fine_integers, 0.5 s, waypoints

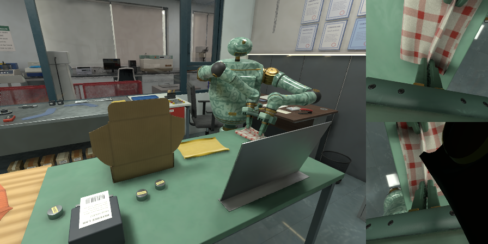R 368 98 39, 42 -3 -91, 61 -73 31, 5. L 462 160 37, 21 -26 -94, -60 73 -33, 3. Base. Camera 1549 -83 475, -92 -20 -34, -22 98 1
36829,9838,3934,26951,10558,5766,457,46235,15983,3679,-10147,28187,-4825,344,0,0,0

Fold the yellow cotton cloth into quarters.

36524,10162,2759,26691,10509,5908,2843,46036,16345,2559,-10058,28037,-5169,2844,15,-4,0
